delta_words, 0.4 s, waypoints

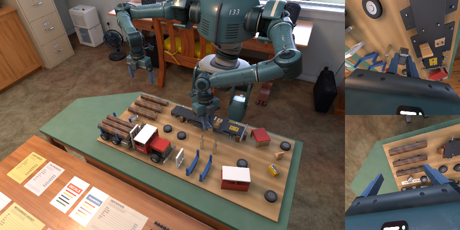R -196 657 960, 0 100 0, 87 0 -49, 110. L 111 738 687, 11 97 -24, 90 0 43, 21. Base. Camera 845, -4 69 72, 100 6 0

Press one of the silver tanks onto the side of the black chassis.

R right 0 L left 34 down 7 away 58 ccw 31 close 12
